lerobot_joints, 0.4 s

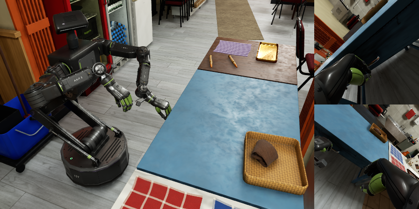R joints 114 62 -96 116 77 -78 57, 477 -250 912, 0 1 -100, 100 -2 0, 34, tips 15 22 124, 21 71 125, 4 72 125, -13 72 122, -27 74 110. L joints 86 10 -112 82 27 -64 100, 613 -8 693, 32 2 -95, -95 1 -32, 0, tips 16 -42 124, 21 -52 124, 4 -43 122, -12 -48 121, -28 -53 109. Torso joints 231. Base. Camera 1050 -1153 1661, -32 75 -58, 92 38 -3
{"right_j1.pos": 114.2, "right_j2.pos": 61.8, "right_j3.pos": -95.7, "right_j4.pos": 116.2, "right_j5.pos": 76.8, "right_j6.pos": -78.0, "right_j7.pos": 57.1, "right_grip.pos": 36, "right_thumb_x.pos": 15.2, "right_thumb_y.pos": 22.3, "right_thumb_z.pos": 124.5, "right_index_x.pos": 21.0, "right_index_y.pos": 71.4, "right_index_z.pos": 125.1, "right_middle_x.pos": 3.9, "right_middle_y.pos": 71.6, "right_middle_z.pos": 125.4, "right_ring_x.pos": -12.7, "right_ring_y.pos": 71.9, "right_ring_z.pos": 121.7, "right_little_x.pos": -27.5, "right_little_y.pos": 74.0, "right_little_z.pos": 109.6, "left_j1.pos": 85.9, "left_j2.pos": 10.3, "left_j3.pos": -111.9, "left_j4.pos": 82.3, "left_j5.pos": 27.1, "left_j6.pos": -64.1, "left_j7.pos": 100.1, "left_grip.pos": 0, "left_thumb_x.pos": 15.9, "left_thumb_y.pos": -41.6, "left_thumb_z.pos": 123.5, "left_index_x.pos": 21.2, "left_index_y.pos": -52.2, "left_index_z.pos": 124.4, "left_middle_x.pos": 3.9, "left_middle_y.pos": -43.5, "left_middle_z.pos": 121.5, "left_ring_x.pos": -12.2, "left_ring_y.pos": -48.4, "left_ring_z.pos": 120.7, "left_little_x.pos": -27.9, "left_little_y.pos": -52.9, "left_little_z.pos": 109.2, "t1.pos": 230.8, "forward.pos": 0.0, "left.pos": 0.0, "turn_left.pos": 0.0}

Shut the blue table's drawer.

{"right_j1.pos": 114.1, "right_j2.pos": 61.9, "right_j3.pos": -95.8, "right_j4.pos": 116.5, "right_j5.pos": 76.5, "right_j6.pos": -77.9, "right_j7.pos": 57.4, "right_grip.pos": 36, "right_thumb_x.pos": 15.1, "right_thumb_y.pos": 22.4, "right_thumb_z.pos": 124.5, "right_index_x.pos": 21.0, "right_index_y.pos": 71.4, "right_index_z.pos": 125.1, "right_middle_x.pos": 3.9, "right_middle_y.pos": 71.5, "right_middle_z.pos": 125.4, "right_ring_x.pos": -12.6, "right_ring_y.pos": 72.0, "right_ring_z.pos": 122.0, "right_little_x.pos": -27.4, "right_little_y.pos": 74.2, "right_little_z.pos": 109.6, "left_j1.pos": 88.4, "left_j2.pos": 13.7, "left_j3.pos": -111.3, "left_j4.pos": 91.9, "left_j5.pos": 28.6, "left_j6.pos": -69.3, "left_j7.pos": 101.4, "left_grip.pos": 29, "left_thumb_x.pos": 14.9, "left_thumb_y.pos": -21.6, "left_thumb_z.pos": 124.1, "left_index_x.pos": 21.5, "left_index_y.pos": -71.5, "left_index_z.pos": 126.2, "left_middle_x.pos": 2.5, "left_middle_y.pos": -65.2, "left_middle_z.pos": 126.1, "left_ring_x.pos": -12.2, "left_ring_y.pos": -66.9, "left_ring_z.pos": 122.2, "left_little_x.pos": -28.2, "left_little_y.pos": -69.7, "left_little_z.pos": 109.5, "t1.pos": 232.7, "forward.pos": -0.1, "left.pos": 0.0, "turn_left.pos": 0.0}
